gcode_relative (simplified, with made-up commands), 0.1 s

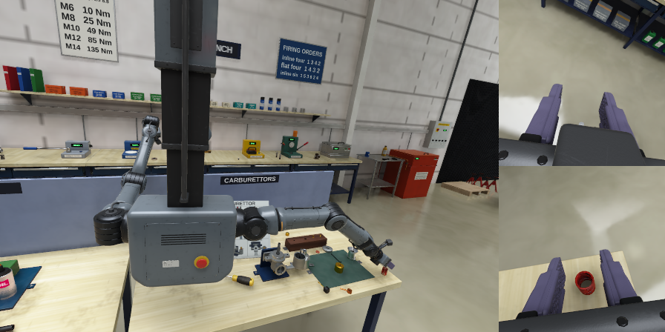R 145 -1036 71, 12 -80 -59, -99 -15 0, 43. L 778 269 545, 73 19 -66, 36 -92 14, 47. Base. Camera -727 -49 841, 94 -20 -27, -18 -98 9

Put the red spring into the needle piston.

T1 G91 G1 X0.0 Y0.0 Z-10.0
